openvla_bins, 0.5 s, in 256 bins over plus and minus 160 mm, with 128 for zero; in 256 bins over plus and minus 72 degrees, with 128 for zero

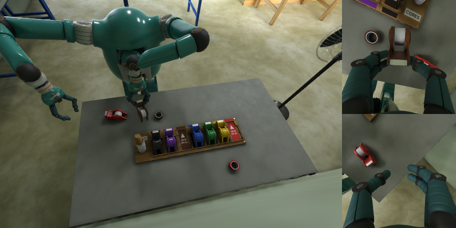R -494 -3 771, 27 67 69, -54 70 -47, 36, tips 0 -27 145, 12 26 146, -12 26 146. L -175 -65 869, -4 70 71, -87 32 -37, 38, tips 0 27 145, 12 -28 146, -12 -28 146. Base. Camera 879, 3 -50 -87

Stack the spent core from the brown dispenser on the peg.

154 158 140 135 113 127 110 128 120 128 128 136 128 128 136 129 45 194 132 97 157 172 47 128 128 128 128 128 128 128 128 128 128 128 128
